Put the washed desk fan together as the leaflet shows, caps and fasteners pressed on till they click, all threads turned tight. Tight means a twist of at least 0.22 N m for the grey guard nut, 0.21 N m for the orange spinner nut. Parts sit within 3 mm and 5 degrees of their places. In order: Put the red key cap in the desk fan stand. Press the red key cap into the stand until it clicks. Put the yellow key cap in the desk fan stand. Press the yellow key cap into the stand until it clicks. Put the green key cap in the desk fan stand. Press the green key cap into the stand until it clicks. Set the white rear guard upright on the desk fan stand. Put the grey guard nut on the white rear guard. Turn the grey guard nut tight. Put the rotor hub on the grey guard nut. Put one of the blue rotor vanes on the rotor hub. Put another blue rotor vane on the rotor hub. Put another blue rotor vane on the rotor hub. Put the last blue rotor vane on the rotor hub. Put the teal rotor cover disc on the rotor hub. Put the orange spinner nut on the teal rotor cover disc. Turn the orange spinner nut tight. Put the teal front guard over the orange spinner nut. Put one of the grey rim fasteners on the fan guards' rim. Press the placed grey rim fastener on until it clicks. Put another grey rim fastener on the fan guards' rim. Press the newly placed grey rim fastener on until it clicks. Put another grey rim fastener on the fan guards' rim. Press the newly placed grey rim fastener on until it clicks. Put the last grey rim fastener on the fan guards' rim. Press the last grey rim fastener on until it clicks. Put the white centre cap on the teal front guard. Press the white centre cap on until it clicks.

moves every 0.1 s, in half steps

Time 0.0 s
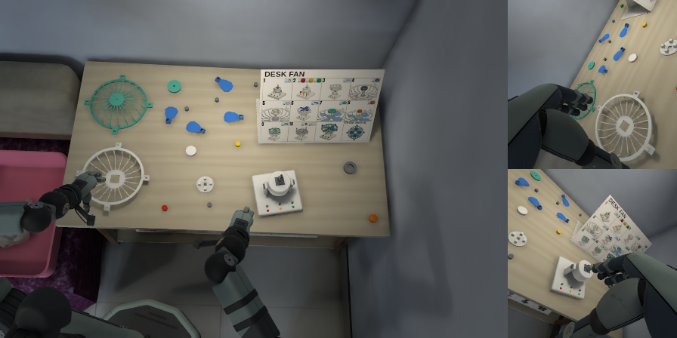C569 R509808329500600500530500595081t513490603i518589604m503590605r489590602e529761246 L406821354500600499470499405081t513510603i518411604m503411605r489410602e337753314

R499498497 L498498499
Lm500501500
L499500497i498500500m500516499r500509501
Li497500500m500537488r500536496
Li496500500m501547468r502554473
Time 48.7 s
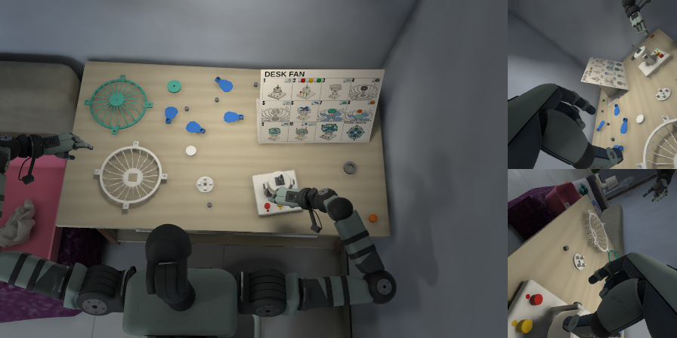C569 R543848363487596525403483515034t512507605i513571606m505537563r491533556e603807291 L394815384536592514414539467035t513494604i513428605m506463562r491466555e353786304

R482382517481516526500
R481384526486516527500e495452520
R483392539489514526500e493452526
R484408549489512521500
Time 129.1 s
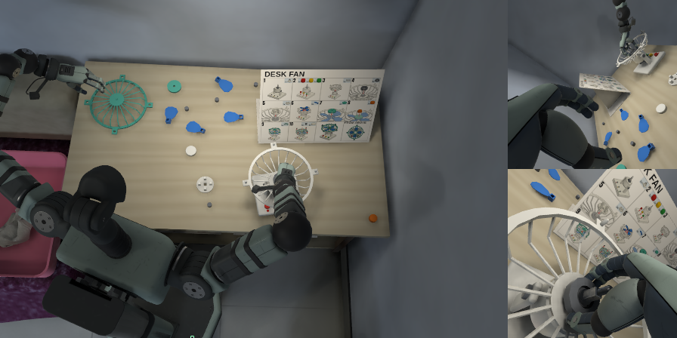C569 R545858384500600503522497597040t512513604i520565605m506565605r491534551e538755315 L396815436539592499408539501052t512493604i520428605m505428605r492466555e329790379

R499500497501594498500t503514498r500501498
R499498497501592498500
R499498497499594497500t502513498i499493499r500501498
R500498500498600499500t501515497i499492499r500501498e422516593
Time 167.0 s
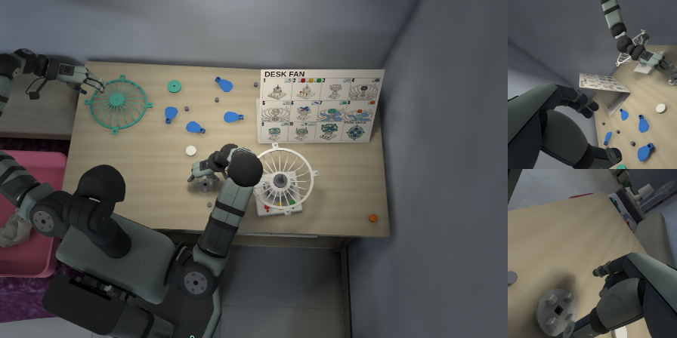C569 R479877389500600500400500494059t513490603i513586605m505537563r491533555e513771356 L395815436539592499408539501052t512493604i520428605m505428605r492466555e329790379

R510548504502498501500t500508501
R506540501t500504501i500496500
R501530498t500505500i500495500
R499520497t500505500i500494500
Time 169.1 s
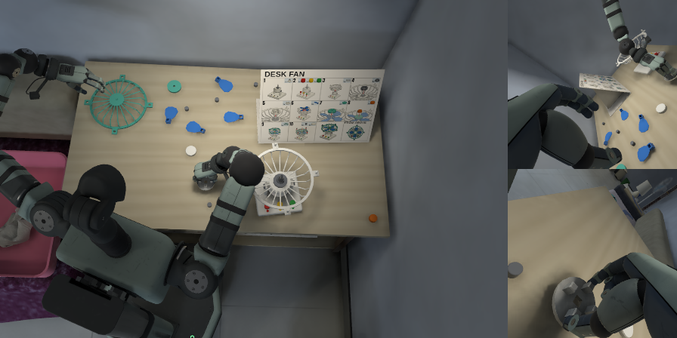C569 R481877390500600501400500500030t513508605i512564605m505537557r491534551e514771355 L395815436539592499408539501052t512493604i520428605m505428605r492466555e329790378

R526388495500544500500
R541390495500550500500m500500498r500501498
R558396494500554500500
R568404493500558500500
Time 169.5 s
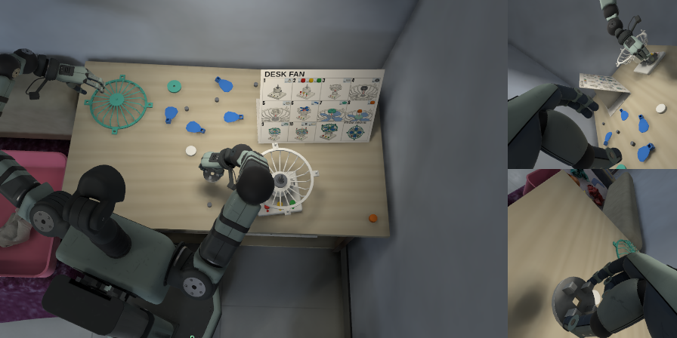C569 R489854389500600501406500534030t513508605i513564605m505537554r491534549e519753338 L395815436539592499408539501052t512493604i520428605m505428605r492466555e329790378

R581416491500560500500m500501499r500501499
R591426490500562500500
R599440488500562500500
R606450488500560500500
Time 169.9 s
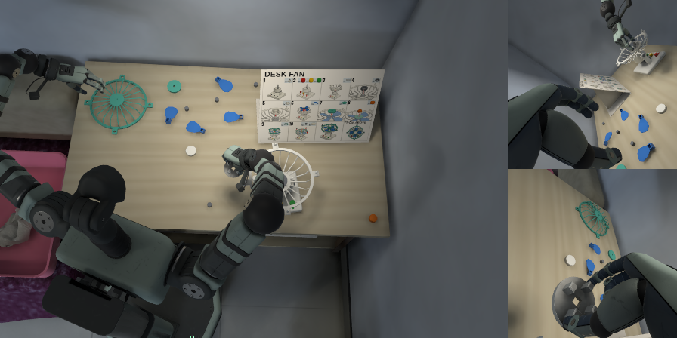C569 R508838388500600501431499572030t513508605i513564605m505537553r491535548e522744318 L395815436539592499408539501052t512493604i520428605m505428605r492466555e329790379

R612464489500558500500
R615476489500556500500
R613494488498552499500
R603506489500544500500
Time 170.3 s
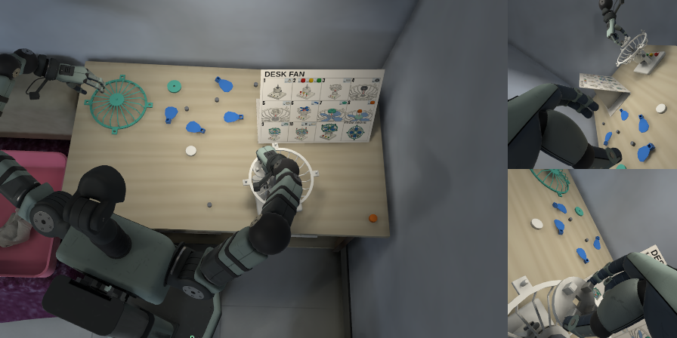C569 R532833386500600501465499594030t513508605i513564605m505537553r491535548e526743308 L396815436539592499408539501052t512493604i520428605m505428605r492466555e329790379

R579518490500532500500e528518496
R554526493500522500500t502519498m500500499r500501499e524518503
R528524496501512498500e515514509
R514520497501508498500e508510510
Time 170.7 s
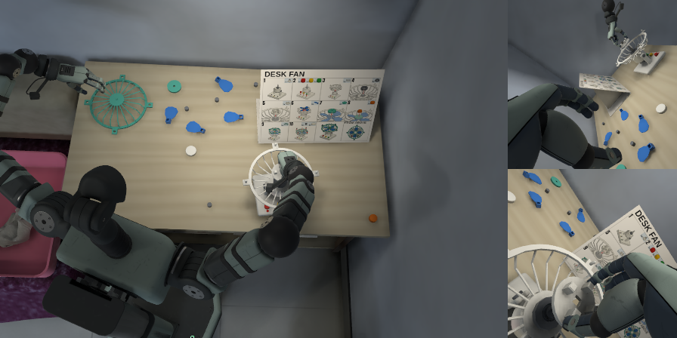C569 R544838385499600501483499598030t513508605i513564605m505538553r491536547e530746308 L396815436539592499408539501052t512493604i520428605m505428605r492466555e329790379

R505514496e506506509
R500508496500502500500e505504508
R499502497e501502506
Re501504503
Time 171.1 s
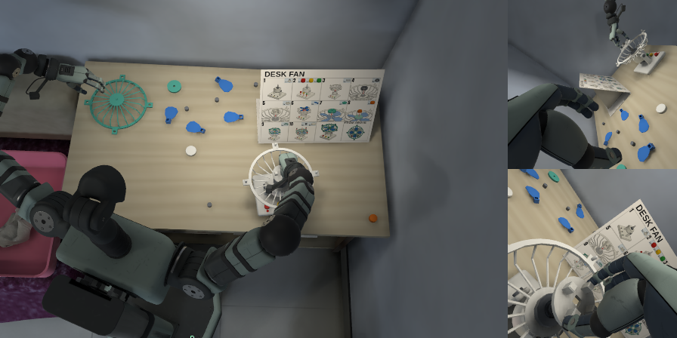C569 R545840384500600501485499599030t513508605i513564605m505537552r491536547e531747309 L396815436539592499408539501052t512493604i520428605m505428605r492466555e329790379

R501500498
hold
hold
R501502498498500499500
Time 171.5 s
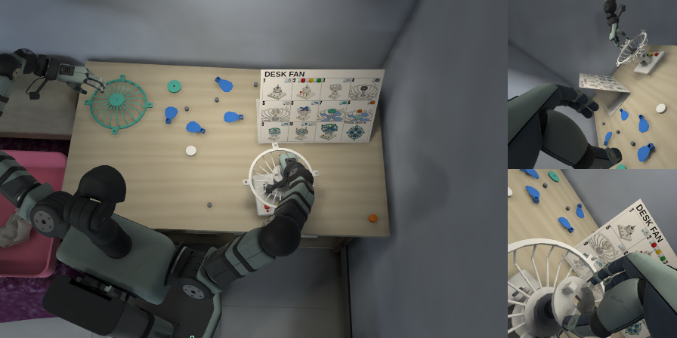C569 R545840384500600501485499599030t513508605i513564605m505537552r491536547e531747309 L396815436539592499408539501052t512493604i520428605m505428605r492466555e329790379

R501506498
R501508498501498498500
R501508498
R500506496500500500500
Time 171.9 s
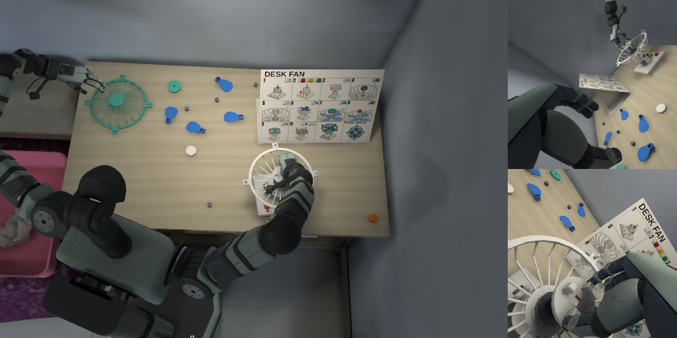C569 R545842385501600501484499599030t513508605i513564605m505537552r491536547e532748310 L396815436539592499408539501052t512493604i520428605m505428605r492466555e329790379

R500506496
R499510497
R501514498
R501518498
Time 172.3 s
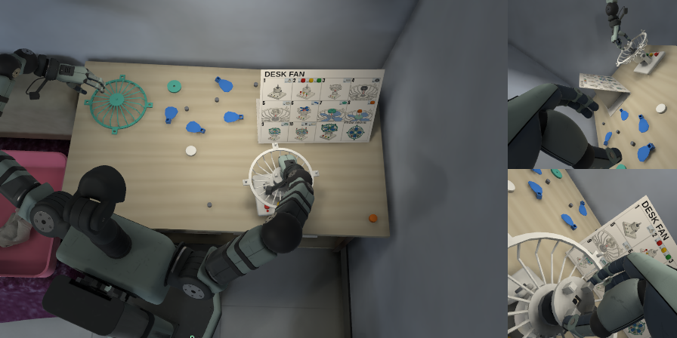C569 R545844385501600500484500599030t513508605i513564605m505537552r491536547e532749311 L396815436539592499408539501052t512493604i520428605m505428605r492466555e329790379

R501522498
R499524497
R499526497
R499526497
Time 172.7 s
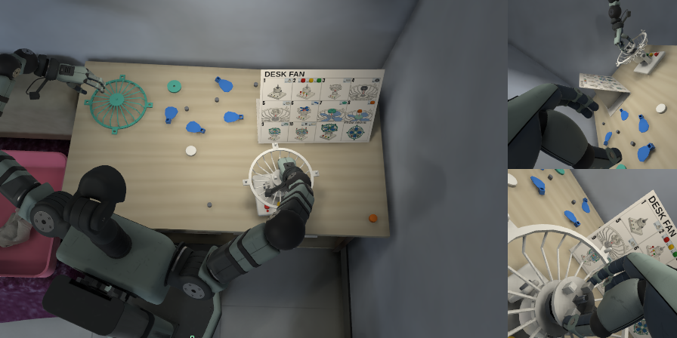C569 R545849384501600500484500599030t513508605i513564605m505537552r491536547e534751313 L396815436539592499408539501052t512493604i520428605m505428605r492466555e329790379

R501524498
R501514498
hold
hold
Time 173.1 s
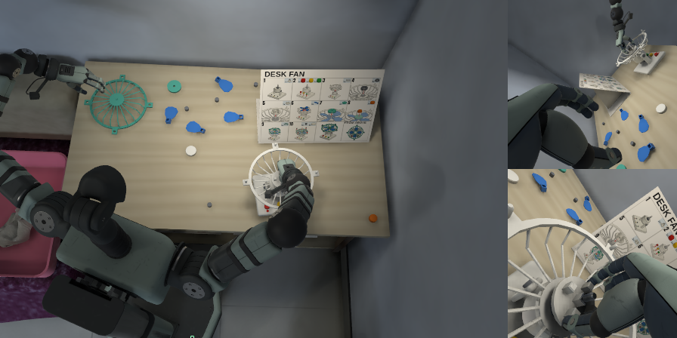C569 R545853385501600500484500599031t514508605i513564605m505537552r491536547e536753315 L396815436539592499408539501052t512493604i520428605m505428605r492466555e329790379

Rt501514499i501487498
Rt500505500i500496500
Rt500499500i500501500
hold
Rt500499500
Ri500501500
Rt500497500i500503500
Rt499495500i500508500m500499503r500499502
Rt499496500m500499506r500499504
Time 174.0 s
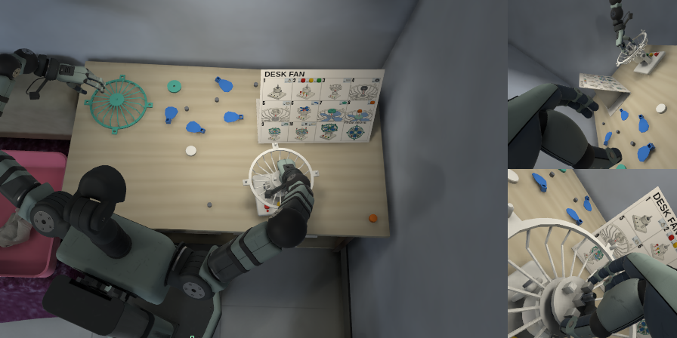C569 R545853385501600500484500599037t514503605i513569605m505537553r491536547e536753315 L396815436539592499408539501052t512493604i520428605m505428605r492466555e329790379

Rt499499500m500499507r500499504
R499494497i500498500m500500507r500498507
R494474491t500504500i500493500
R483454489501500498500t500508500i500490500
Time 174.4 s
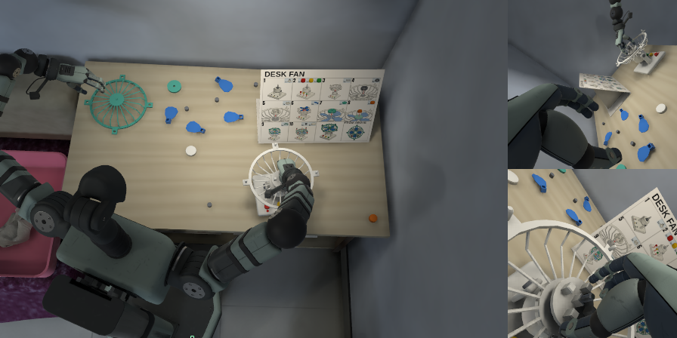C569 R545851384501600500484500599038t513503605i513570605m505536561r491534554e535752313 L396815436539592499408539501052t512493604i520428605m505428605r492466555e329790379

R462448505504502498500t500510500i500490500
R440456529506504499500t500510500i500495500
R430472560506504499500t500509500i500497500
R429486585507506497500t500500499i500496500
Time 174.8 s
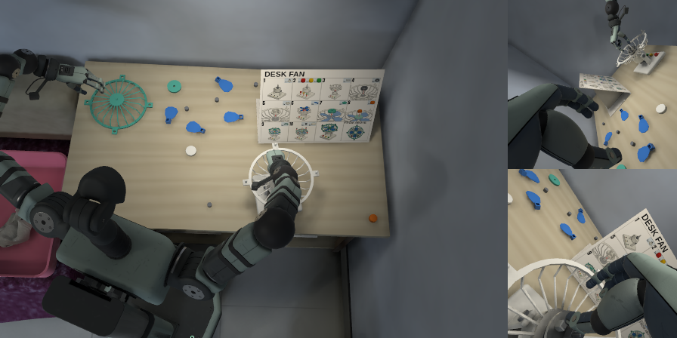C569 R534842390502600504486496599023t513514605i513562605m505536562r491533555e527746315 L395815436539592499408539501052t512493604i520428605m505428605r492466555e329790379

R431500601508506495500t500505499i501490498m500500499r500501498
R436510604510506495500t500501500i499500500m500500501r500501500
R443520604510506495500t500503500i500499500m500500501
R448528604512508496500t500504500i500499500m500501500
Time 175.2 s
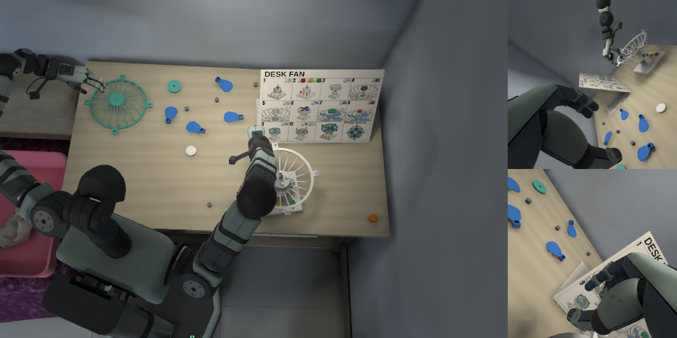C569 R520843413506599509491491599018t513516604i513558605m505536563r491534555e517749333 L395815436539592499408539501052t512493604i520428605m505428605r492466555e329790379

R452536604512508496500t500501500i500501500m500500499
R458544603510508495500t500502500i500501500r500499500
R463556602510506495500t499500500i499504500m500500501
R471566597510506495500m500500501
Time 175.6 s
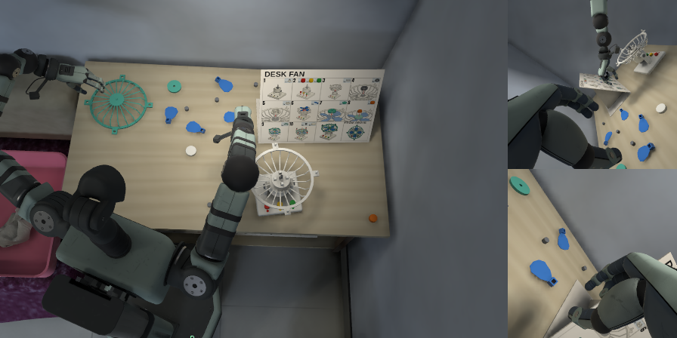C569 R510853436510598516496485599016t513519604i513559605m505536562r491534555e508761351 L395815436539592499408539501052t512493604i520428605m505428605r492466555e329790379

R483574588510506495500
R490578576510506495500
R500572554
R507558535505502496500
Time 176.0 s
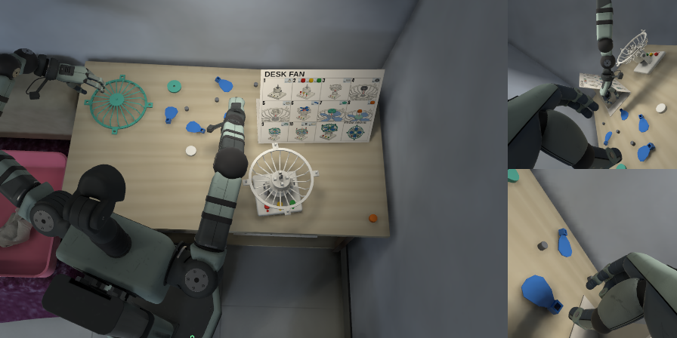C569 R507869452513597521499479598017t512519604i512561605m505537563r491533555e503781363 L395815437539592499408539501052t512493604i520428605m505428605r492466555e329790378

R510538518
R507526507
R506514501503502499500
R504510500
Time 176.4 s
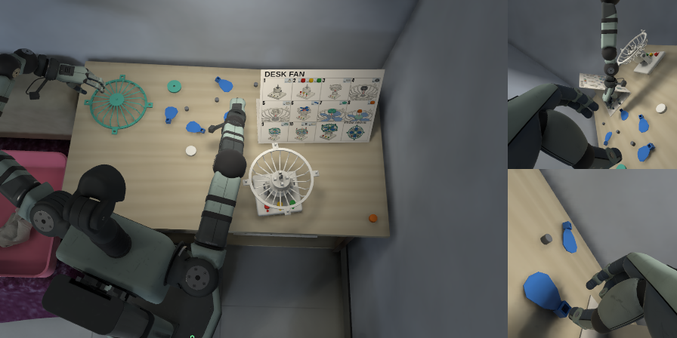C569 R508876455514596522500478598017t512519604i512561605m505537563r491533555e502789366 L396815436539592499408539501052t512493604i520428605m505428605r492466555e329790378

hold
hold
R502498497
hold
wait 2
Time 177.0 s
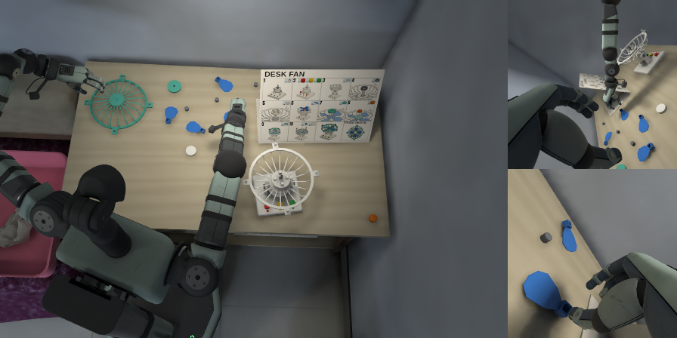C569 R508876456515596522500477597017t512519604i512561605m505537563r491533555e502790366 L395815436539592499408539501052t512493604i520428605m505428605r492466555e329790378

R510518499
R516538501500498500500
R515544502
R510536504t500502500i500499500
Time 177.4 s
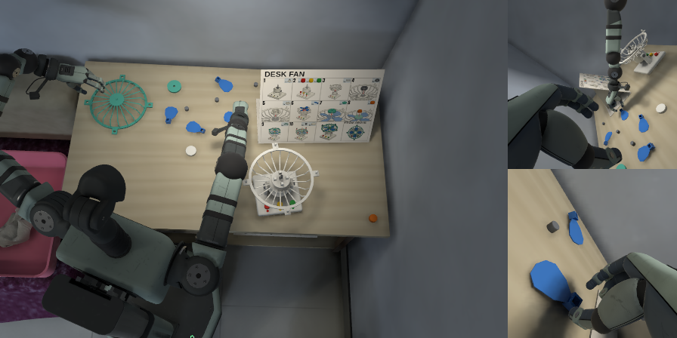C569 R511883457514596522499478597017t512519604i512561605m505537563r491533555e503796367 L396815436539592499408539501052t512493604i520428605m505428605r492466555e329790378

R506528501t500505500i500496500
R504518500
R503508499t500504500i500496500
Rt500504500i500496500
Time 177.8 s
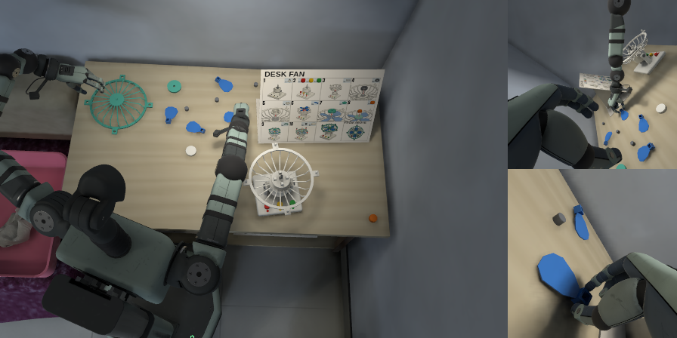C569 R512887457515596522499478597010t512524604i513557605m505537563r491533555e504801367 L395815436539592499408539501052t512493604i520428605m505428605r492466555e329790378

Ri500496500
Rt500503500i500496500
R499498497t500504500i500496500
Rt500504500i500496500
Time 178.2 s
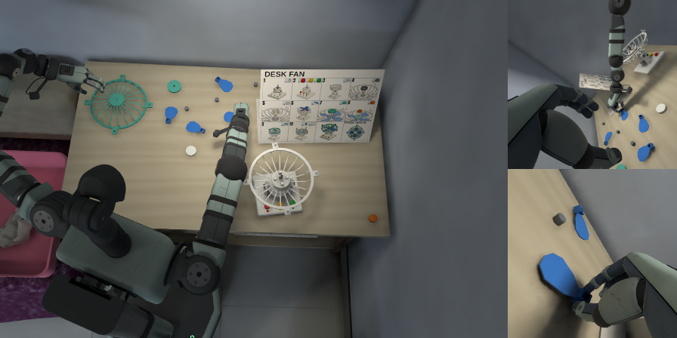C569 R512887457515596522499477597005t512527605i513553605m505537563r491533555e504801367 L395815436539592499408539501052t512493604i520428605m505428605r492466555e329790378

Rt500501499i500498499
Rt501505498i501494498m500500499r500500499
Rt501509497i502490497m500500497r500500497
Rt501510497
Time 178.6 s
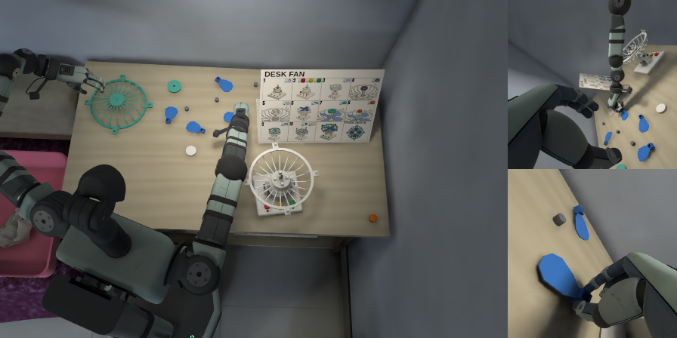C569 R512887457514596522499477597004t513527604i513551605m505537561r491533553e503801367 L395815436539592499408539501052t512493604i520428605m505428605r492466555e329790378

R499494497t501510497m500500497
R496472495500502500500m500500497r500500498
R488446488500506500500i501491497r500500498
R474424465499518502500m500500497r500500498
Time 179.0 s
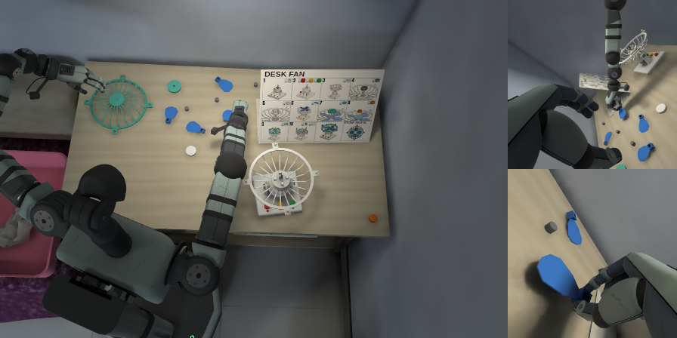C569 R510880456515596522503478597004t513528604i513551605m505537558r491533551e503796367 L396815436539592499408539501052t512493604i520428605m505428605r492466555e329790378

R461414441496530502500r500500498
R468410419495540504500
R483414405494548506500m500500498r500501498e480400464
R504420399494552506500
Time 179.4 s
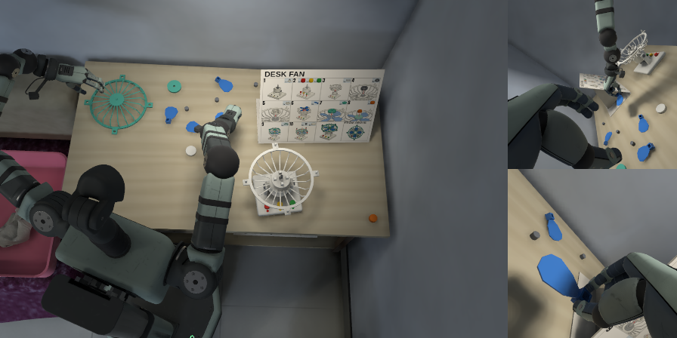C569 R504862439517598514532481593004t513528604i513551605m505537555r491534549e498772361 L395815436539592499408539501052t512493604i520428605m505428605r492466555e329790378

R517426396496554507500
R529432391496558507500m500501498r500501499
R539436390496560507500
R548442391498560508500
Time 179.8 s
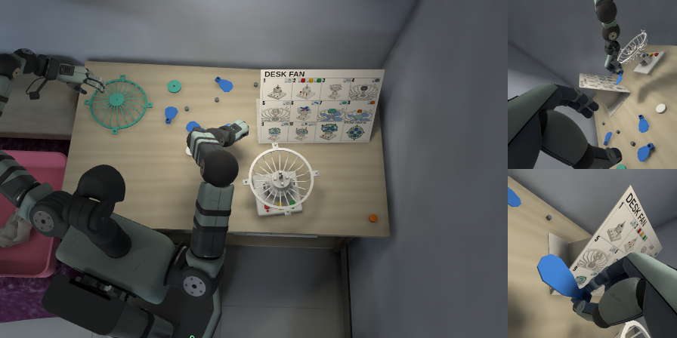C569 R509850419516599506563485576004t513528604i513551605m505538553r491535548e497757351 L396815436539592499408539501052t512493604i520428605m505428605r492466555e329790379

R556448394499560509500
R567456396499558509500
R576464399500556507500
R589478409500552507500
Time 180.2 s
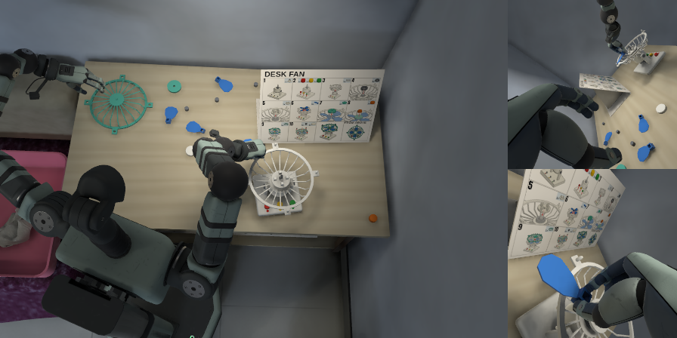C569 R524840395510599501591490540004t513528604i513551605m505538553r491535548e502748340 L396815436539592499408539501052t512493604i520428605m505428605r492466555e329790379

R596490425500546507500
R585504454500534504500
R568514478501522503500
R547516496502514501500
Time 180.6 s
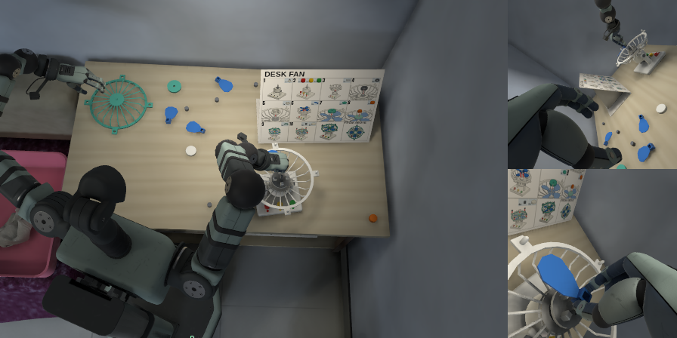C569 R541841387507600500598493518004t513528604i513551605m505538553r491535548e512748336 L396815436539592499408539501052t512493604i520428605m505428605r492466555e329790379

R529512502500508500500
R515508502500506500500
R510504499
R506502499
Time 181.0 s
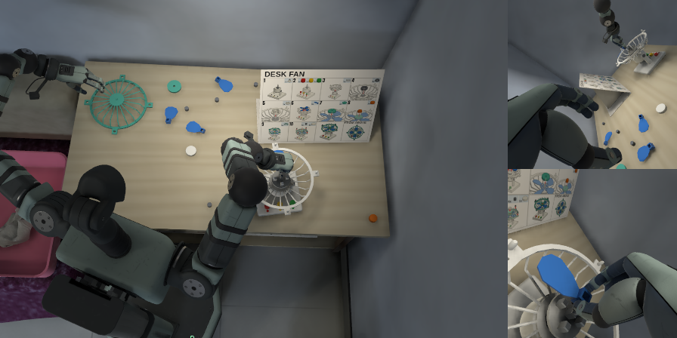C569 R544843388507600499599493515004t513528604i513551605m505538553r491535548e513750337 L395815436539592499408539501052t512493604i520428605m505428605r492466555e329790379

hold
hold
hold
R499506497503502499500
R499514497504506500500
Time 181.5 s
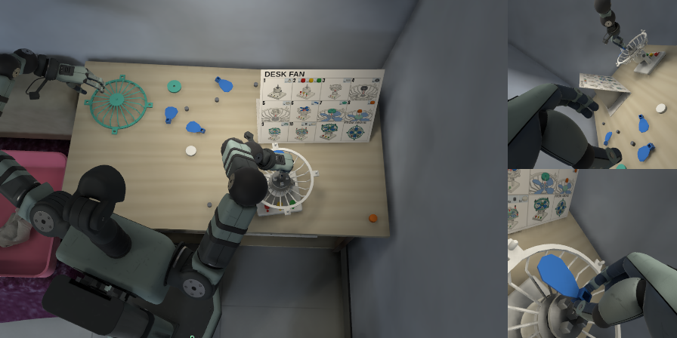C569 R544844388507600500599493514004t513528604i513551605m505538553r491535548e513750338 L395815436539592499408539501052t512493604i520428605m505428605r492466555e329790379

R501516498t502510497r500501499
R501514498
R501512498
R500510496
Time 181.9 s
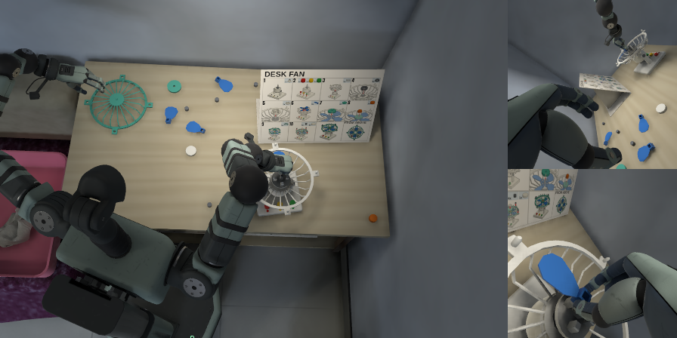C569 R544847389507600501599493512004t513528604i513551605m505538553r491536547e514752340 L396815436539592499408539501052t512493604i520428605m505428605r492466555e329790379

hold
hold
R501500498
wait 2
R502498497500496500500
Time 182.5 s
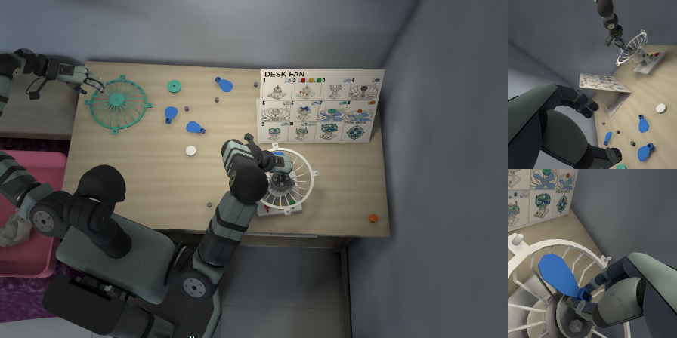C569 R544848389507600501599493512004t513528604i513551605m505538553r491536547e514753340 L396815436539592499408539501052t512493604i520428605m505428605r492466555e329790379

R502500497500494500500
hold
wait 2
R499500497
R499506497
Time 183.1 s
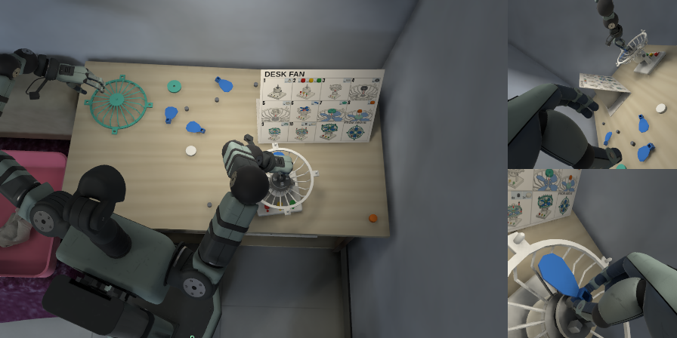C569 R544848389507600501599493515004t513528604i513551605m505538553r491536547e514752340 L395815436539592499408539501052t512493604i520428605m505428605r492466555e329790379

R499514497
R501520498
R501520498
R502514497
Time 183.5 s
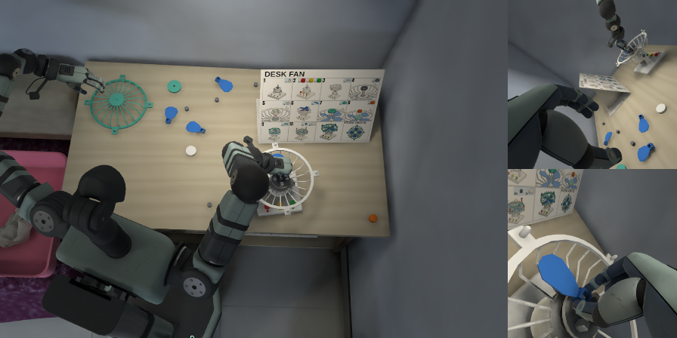C569 R544851389507600501599493515004t513528604i513551605m505538553r491536547e515754342 L395815436539592499408539501052t512493604i520428605m505428605r492466555e329790379

hold
hold
R499500497
Rt501507498i501493498
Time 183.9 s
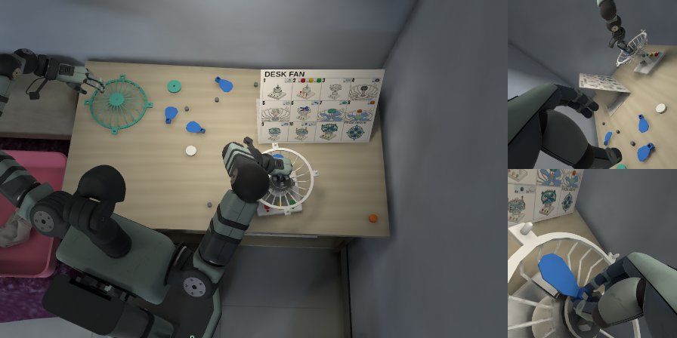C569 R544852388507600501599493515004t513528604i513551605m505538553r491536547e515755342 L395815436539592499408539501052t512493604i520428605m505428605r492466555e329790379

Rt500502499i500498499
R501498498t500499500i500501500
hold
Rt500499500i500501500
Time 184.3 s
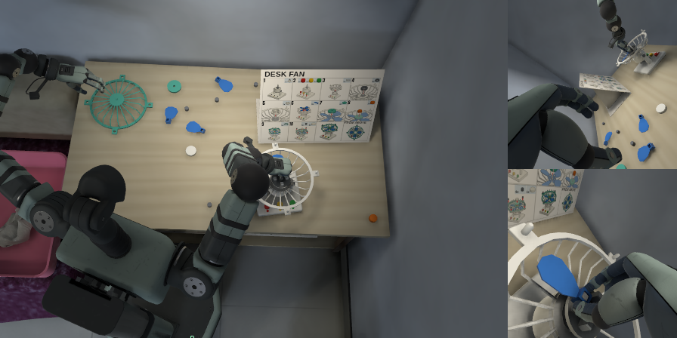C569 R544852389507600501599493515007t513526604i513553605m505538553r491536547e515755342 L396815436539592499408539501052t512493604i520428605m505428605r492466555e329790379

Ri500501500
Rt500497500i500503500
Rt500497500i500503500
Rt500497500m500499502r500499502
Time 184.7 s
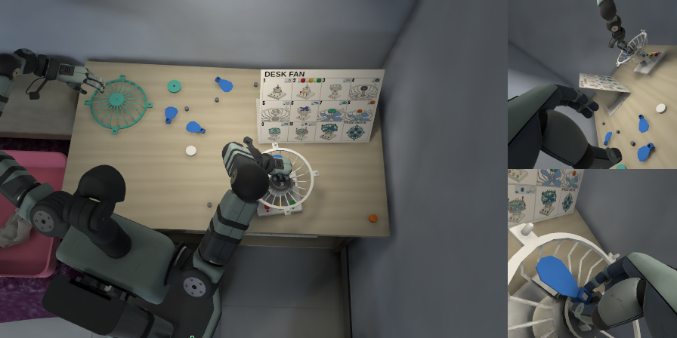C569 R544852389507600501599493515010t513524604i513556605m505538553r491536547e515755342 L395815436539592499408539501052t512493604i520428605m505428605r492466555e329790379

Rt500498500i500502500m500499506r500498505
R500496496t500498500m500498506r500498506
R498476499501498498500t500496500i500504500m500499506r500499505e501492491
R491456504499496497500m500500502r500500504
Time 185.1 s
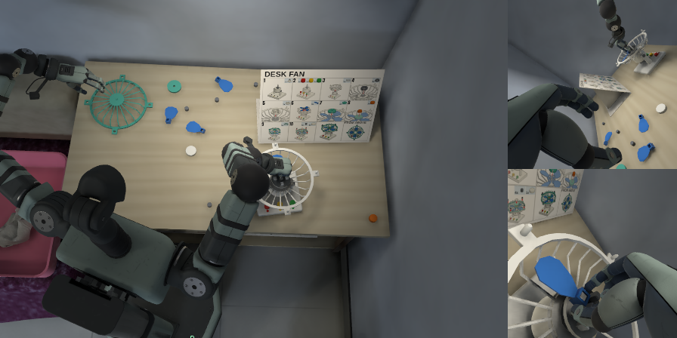C569 R544850389507600501599493515013t513521604i513558605m505536559r491534553e515754341 L396815436539592499408539501052t512493604i520428605m505428605r492466555e329790379

R467454519498490499500m500500502
R439466542498482496500m500501502r500500502
R416482561498474496500
R403498569497468493500
